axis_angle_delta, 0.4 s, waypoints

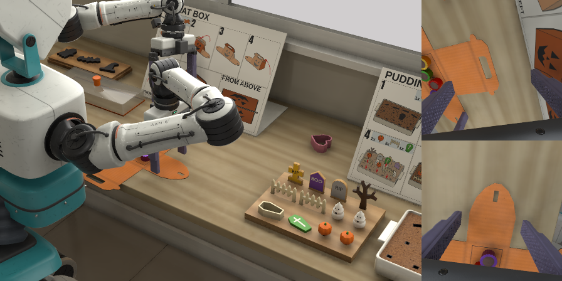R 331 -213 34, 0 0 -100, -100 -6 0, 99. L 509 -65 95, -22 -19 -96, 97 -7 -21, 128. Base. Camera -741 -1285 1111, 63 54 -56, 65 -76 0

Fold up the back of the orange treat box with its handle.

right position: 0.0 0.1 -2.6; rotation: -0.35 -0.91 -0.22 0.4
left position: 0.0 0.0 0.0; rotation: 0.13 -0.75 -0.65 0.2
base: 0.0 0.0 0.0
